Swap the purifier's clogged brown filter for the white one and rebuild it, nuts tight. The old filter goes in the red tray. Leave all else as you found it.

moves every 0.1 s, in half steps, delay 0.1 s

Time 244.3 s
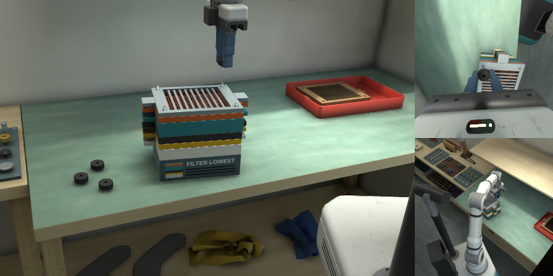C526 R514576489500600500535500406026e577487429

R498546499
R498550499
R498536499
R500526500
R500518500502508501500
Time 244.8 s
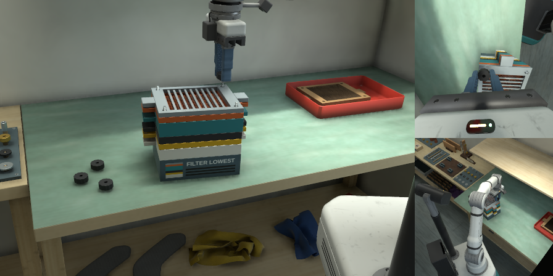C526 R513586489500600500535500406026e574489431

R500510500502544501500
R500504500500586500500
R500504500500610500500
R500504500500614500500
R500504500500614500500
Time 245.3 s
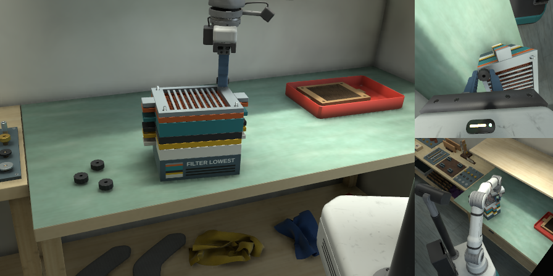C526 R513587489500600500476500403026e574489431

R500504500500614500500
R500504500501616498500
R500504500501616498500
R500504500500614500500
R500504500500614500500
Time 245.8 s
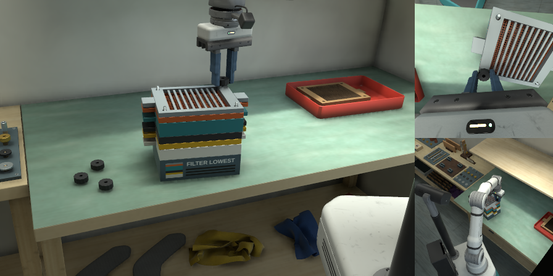C526 R513587489500600500405500468026e574489431

R500504500499616498500
R500504500498616499500
R500504500500614500500
R500504500499614498500
R500504500498616499500
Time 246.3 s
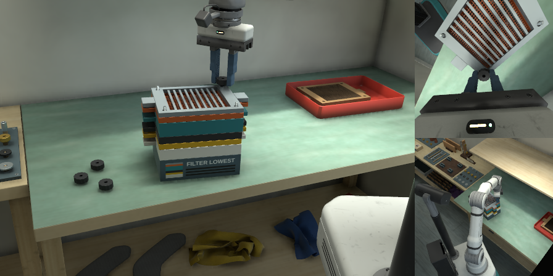C526 R513587489500600500422500563026e574489431

R500504500500616500500
R498504499501616498500
R498504499498614499500
R498504499498614499500
R498504499500608500500
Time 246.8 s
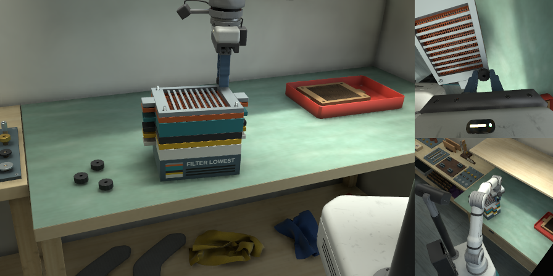C526 R513587489500600500512500599026e574489431

R498504499500570500500
R498504499498530499500
hold
hold
R500500500500500500500
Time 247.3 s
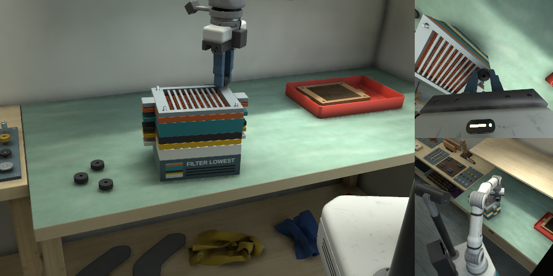C526 R513587489500600500551500586026e574489431

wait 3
R500500500500500500510
R500500500500500500509
hold
hold
R500500500500496500500
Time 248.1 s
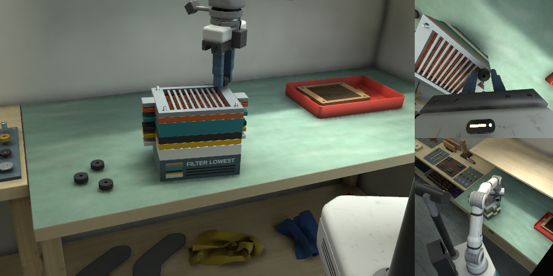C526 R513587489500600500551500586035e574489431

R500500500500462500500
R500502500500418500500
R498502499499390502500
R500500500499384502500
R500500500500382500500
